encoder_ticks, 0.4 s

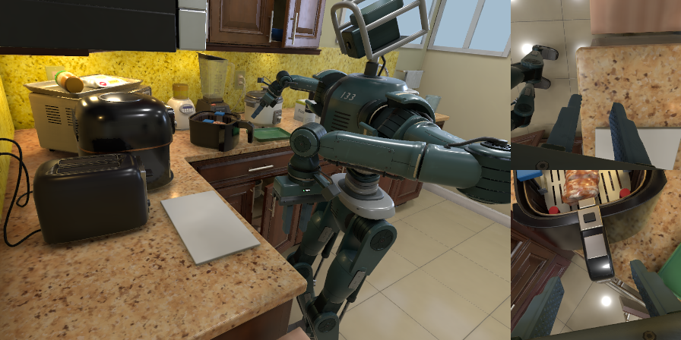R joints 99 133 -92 136 -106 68 -150, 261 -520 179, 51 -22 -83, -41 -91 -1, 72. L joints 125 81 -125 126 -86 87 -40, 344 342 148, 0 0 -100, 99 11 0, 31. Torso joints 482. Base. Camera 577 883 549, -21 -88 -42, -98 20 8
3174,3557,1003,3593,837,2820,336,72,3467,2966,630,3479,1067,3035,1588,31,482,0,0,2048

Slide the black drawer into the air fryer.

3167,3521,923,3553,766,2748,364,52,3467,2965,630,3478,1068,3035,1588,31,482,0,0,2048
